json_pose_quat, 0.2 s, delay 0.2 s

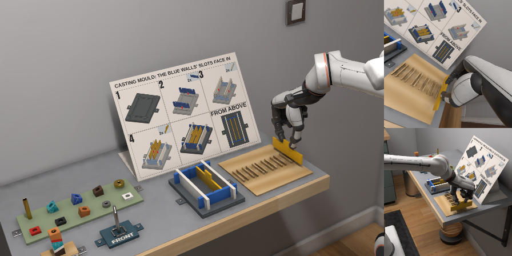R 540 -60 72, 1 0 -100, 100 -2 1, 12, tips 22 42 176, 22 91 178, 9 62 94, -14 58 84, -29 56 78. Camera -462 752 803, 79 -40 -47, -48 -87 -8
{"arm": {"position": [0.540, -0.060, 0.072], "rotation": [0.004, 0.713, 0.701, 0.002], "gripper": 0.012, "thumb": [0.022, 0.042, 0.176], "index": [0.022, 0.091, 0.178], "middle": [0.009, 0.062, 0.094], "ring": [-0.014, 0.058, 0.084], "little": [-0.029, 0.056, 0.078]}}

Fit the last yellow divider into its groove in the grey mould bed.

{"arm": {"position": [0.540, -0.048, 0.121], "rotation": [0.003, 0.713, 0.701, 0.002], "gripper": 0.000, "thumb": [0.022, 0.053, 0.173], "index": [0.023, 0.080, 0.175], "middle": [0.009, 0.062, 0.095], "little": [-0.028, 0.056, 0.079]}}
